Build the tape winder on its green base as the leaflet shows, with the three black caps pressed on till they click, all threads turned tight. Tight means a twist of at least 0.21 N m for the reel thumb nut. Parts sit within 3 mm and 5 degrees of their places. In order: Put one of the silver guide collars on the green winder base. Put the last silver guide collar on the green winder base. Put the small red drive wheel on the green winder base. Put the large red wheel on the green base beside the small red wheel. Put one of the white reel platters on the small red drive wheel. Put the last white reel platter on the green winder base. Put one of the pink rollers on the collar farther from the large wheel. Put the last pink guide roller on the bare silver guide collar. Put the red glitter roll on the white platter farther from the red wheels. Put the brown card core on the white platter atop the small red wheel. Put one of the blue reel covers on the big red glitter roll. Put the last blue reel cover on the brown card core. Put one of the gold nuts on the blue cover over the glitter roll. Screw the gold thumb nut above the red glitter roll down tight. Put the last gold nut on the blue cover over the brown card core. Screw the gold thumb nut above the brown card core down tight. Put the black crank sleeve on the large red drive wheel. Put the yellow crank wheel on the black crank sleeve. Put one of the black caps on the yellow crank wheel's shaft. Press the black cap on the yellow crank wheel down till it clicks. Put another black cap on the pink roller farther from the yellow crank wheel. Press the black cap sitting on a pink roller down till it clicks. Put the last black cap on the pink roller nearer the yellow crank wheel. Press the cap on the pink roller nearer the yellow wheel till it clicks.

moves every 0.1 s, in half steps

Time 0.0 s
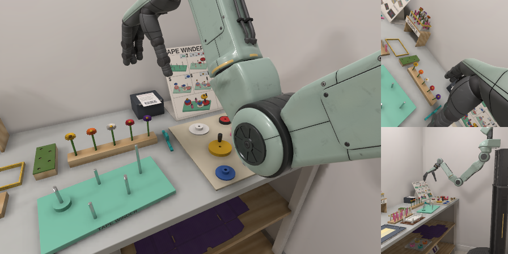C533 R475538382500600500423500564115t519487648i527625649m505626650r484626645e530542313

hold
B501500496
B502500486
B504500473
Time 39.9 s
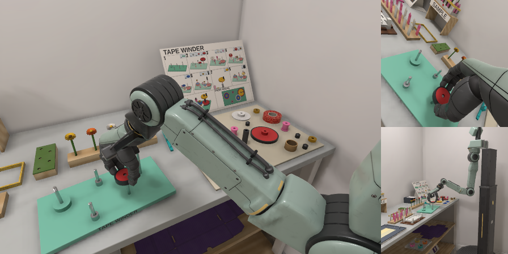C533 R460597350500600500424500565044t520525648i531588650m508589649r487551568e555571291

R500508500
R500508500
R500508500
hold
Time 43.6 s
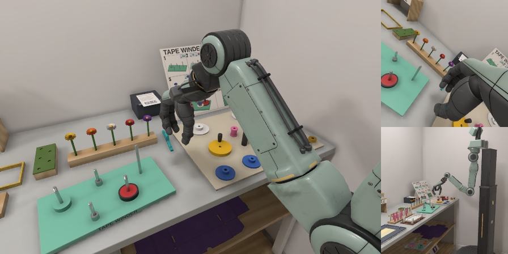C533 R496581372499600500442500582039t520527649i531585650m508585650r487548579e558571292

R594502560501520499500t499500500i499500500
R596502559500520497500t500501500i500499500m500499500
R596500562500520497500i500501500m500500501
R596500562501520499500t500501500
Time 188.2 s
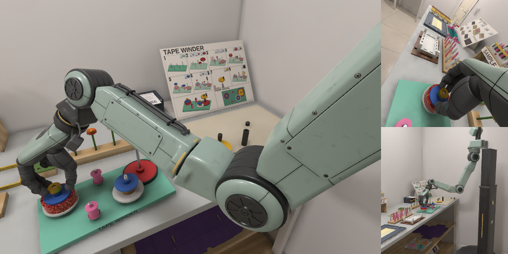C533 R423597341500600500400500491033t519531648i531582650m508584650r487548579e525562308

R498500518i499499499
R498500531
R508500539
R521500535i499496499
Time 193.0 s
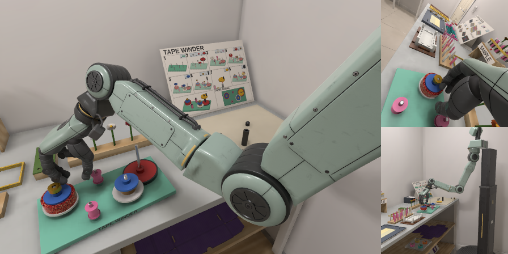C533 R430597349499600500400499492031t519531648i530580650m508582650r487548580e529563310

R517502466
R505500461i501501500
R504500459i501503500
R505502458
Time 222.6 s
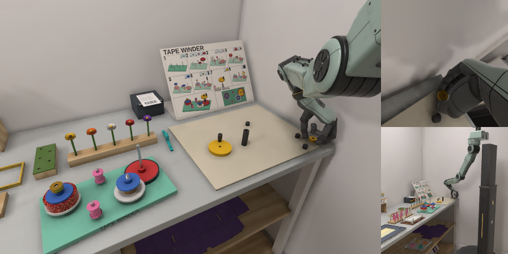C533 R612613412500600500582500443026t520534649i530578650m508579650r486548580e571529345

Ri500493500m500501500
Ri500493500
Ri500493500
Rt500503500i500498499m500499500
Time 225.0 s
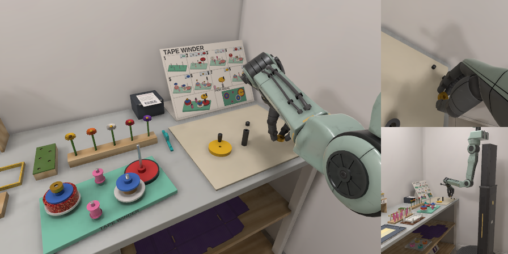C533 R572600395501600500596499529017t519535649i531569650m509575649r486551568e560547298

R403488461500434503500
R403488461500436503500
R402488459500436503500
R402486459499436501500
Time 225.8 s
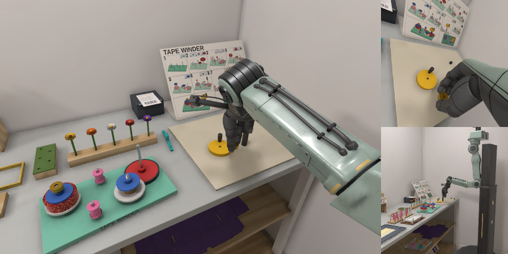C533 R530594378502600500530500595017t519535649i531569650m509575649r486551568e569547275

R400486461500436503500
R400488461500434503500
R400488461497434503500
R402486459497436503500
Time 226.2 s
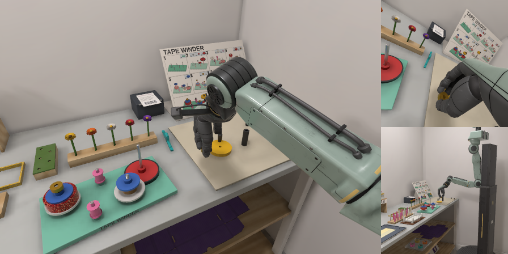C533 R511592370501600500488500599017t519535649i531569650m509575649r486551568e572546275

R402486459498436504500
R400486461500436503500
R400486461499436501500
R400486461497434503500
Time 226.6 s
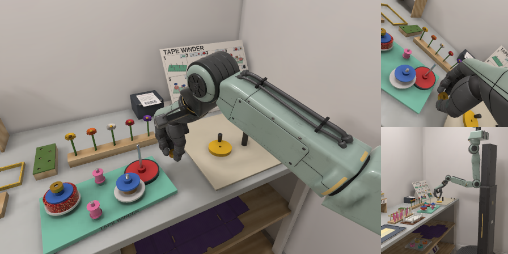C533 R487588360502600501439500579017t519535649i531569650m509575649r486551568e569547280

R400486461497434503500
R404486462497438503500m499495498
R413488466497444503500
R438500475499460501500
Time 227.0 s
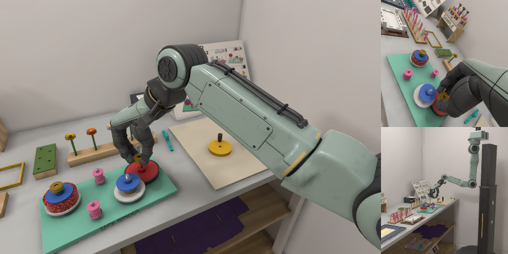C533 R467585352501600500410501543017t519535649i531569650m508575649r486551568e559548289

R463514485500476503500
R485514492
R497506497499496501500
R500500500t502509498i499495499m500497499
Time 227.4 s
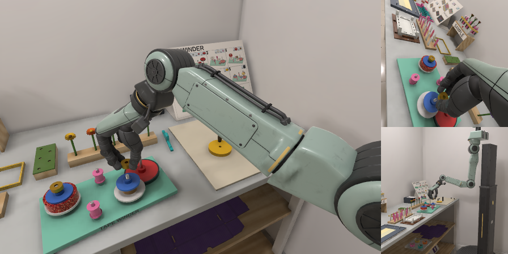C533 R462588350501600500406501533017t519535649i531569650m508575649r486552568e557547291

R499500501499500501500t502508498m500498499
hold
R500500500i499495498
R501506499m500497499e501508499
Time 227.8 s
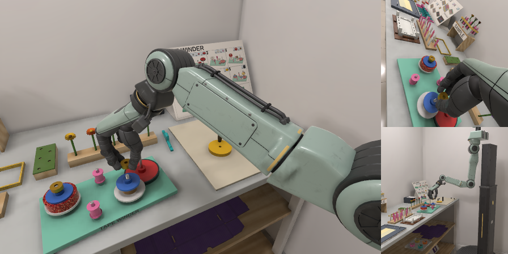C533 R462588350500600500405500533018t520535649i531569651m508575649r486552568e557547291

R501518499e500518500
R500524500e500524500
R500516500e500518500
hold
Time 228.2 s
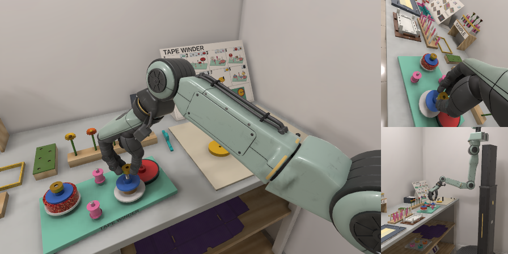C533 R462592350500600500405500533018t520535649i531569650m508575649r486552568e557552291

R500498500
hold
hold
hold
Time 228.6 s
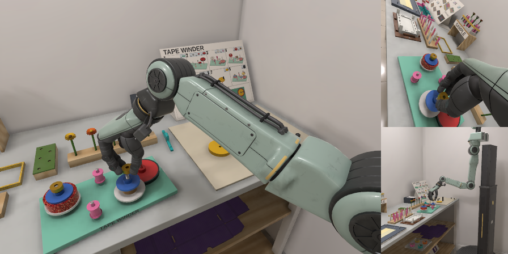C533 R462591350500600500405500533018t520535649i531569650m508575649r486552568e557552291

R499502501
R497506500
R496508498
R496508498t500507498
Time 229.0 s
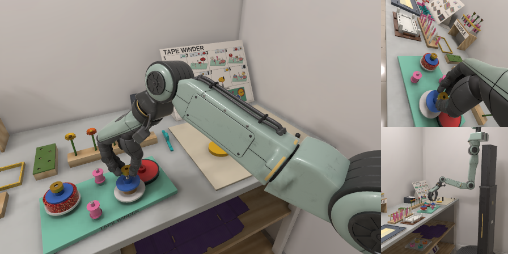C533 R461593350500600500406500533018t520535649i531569650m508575649r486552568e557552291

R499508499501500501500
R500508500
R500508500
R500508500
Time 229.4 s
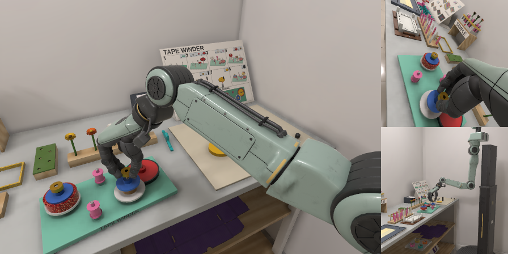C533 R461594350500600500406499533018t519535648i531569650m508575649r486552568e557552291

hold
R500504500
hold
hold
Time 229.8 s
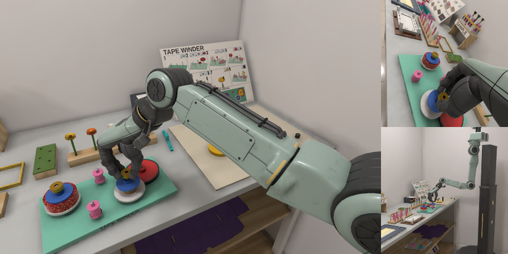C533 R461595350500600500405500533018t519535648i531569650m508575649r486552568e557552291

hold
Rt502513497i498493498m500494498r500500501
R503502500
R503504500t500504499i500498499m500498499
R500504500t500499500i501500500m499500500r500500499
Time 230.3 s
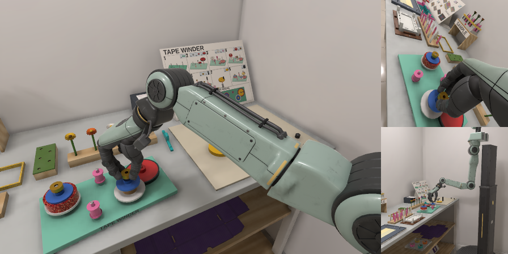C533 R461596350499600500405499533018t520536648i531570651m508575649r486552569e557552291

Rm500501500
Rt500499500i500501500m500501500
Rt500499500m500501500
Rt500497500i499503500m500503500
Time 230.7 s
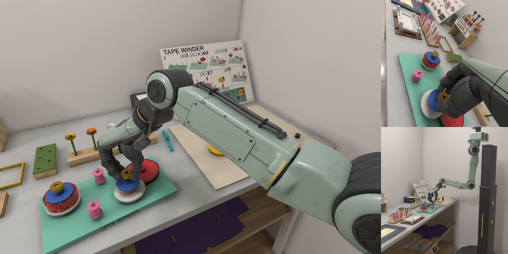C533 R461596350500600500406499533021t519533649i532571651m508577649r486551568e557552291

Rt500494500i500508499m500507500r500499503
Rt500495500i499511499m500506500r500499506
Rt500498500m500502500r500499506
R503500500t500501500i500504500r500499507
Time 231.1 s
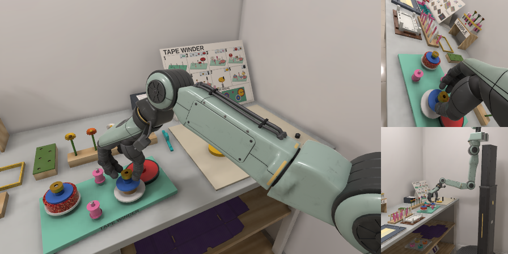C533 R461596350500600500406500533034t519529649i530582650m508582649r486550574e557552291

R511500501t500502500r500499506
R517500504r500499504
R518500517r500499502
R515500529
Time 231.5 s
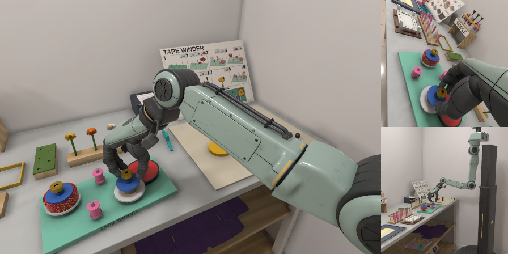C533 R464596352499600500405499533034t519530649i532585650m508582650r486549579e558552290

R520500531
R530500524i499495499
R538500506i498494499
R539500489i498493499
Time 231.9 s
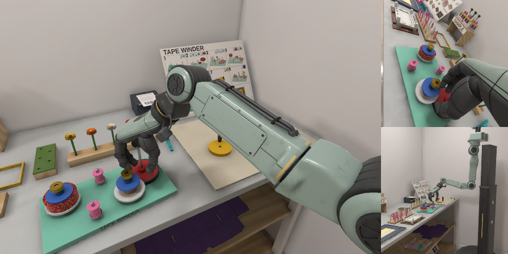C533 R470596356499600500406499533034t519530649i530585650m508582650r486548579e559552290

R531500475i499493499
R519502464i500495499
R502502460i501497500
R489502461i501500500
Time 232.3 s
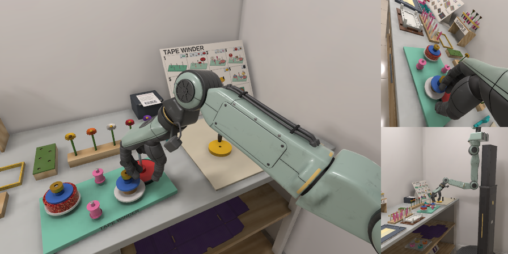C533 R473596349499600500406499533030t519530649i530577649m508582650r486548579e565552284

R486500464i501503501
R486502464
R476504465i500503500m502504502
R466506474m502507503
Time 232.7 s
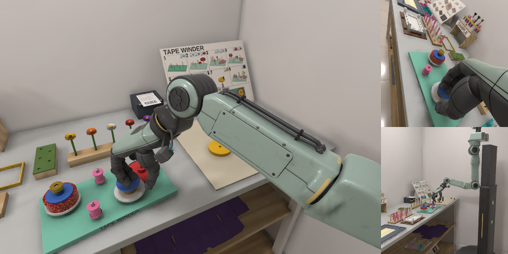C533 R471596343499600501406499533029t519530649i531581650m508576647r486548579e567552283

R459506491i500501500m501509503
R461506511m501510503
R470502527499500499500m500509503
R484500536
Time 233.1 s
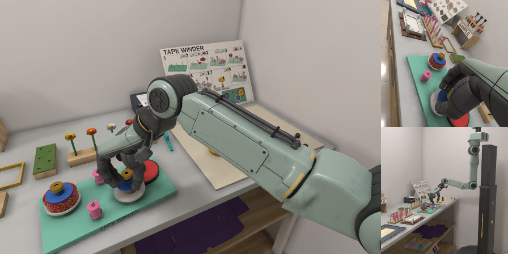C533 R462596344500600500406500533034t519530649i531582650m509586651r486548579e562552287

R499500538
R511498539m499499500
R512498537m499496499
R512500535m500495498
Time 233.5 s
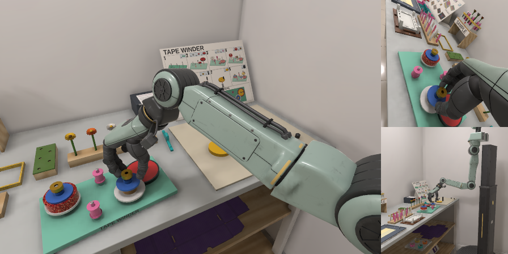C533 R464596352500600500406500533035t519530649i531585650m508585651r486548579e558552290

R521502529
R531500523i499496499m500498499
R539500508i499494499
R539500489
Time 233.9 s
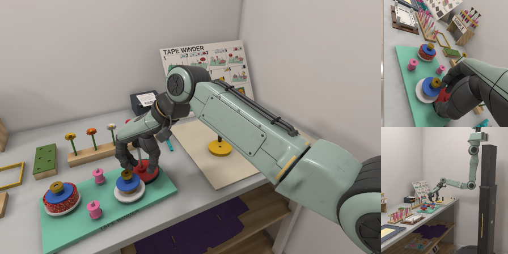C533 R471596356500600500406500533033t519530649i530582650m508582650r486548579e559552290

R528500475i500495499
R516502464
R502502460
R489502461i501501501
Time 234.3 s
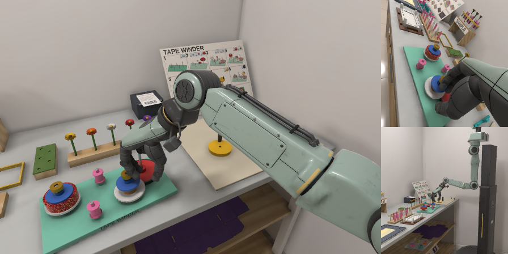C533 R473596349500600500406500533030t519530649i530578649m508582650r486548579e564552285

R486500464i500503501
R487502461i500503501
R476506465i500502500m501504502
R466506474m502507503
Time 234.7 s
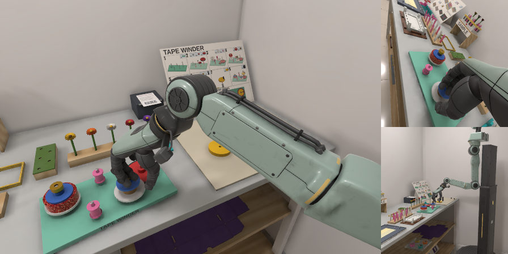C533 R470596342499600501406499534028t519530649i531581650m507575648r486548579e567552283

R459506491i500501500m502509503
R460506509m501510503
R469502528m500509503
R482500537
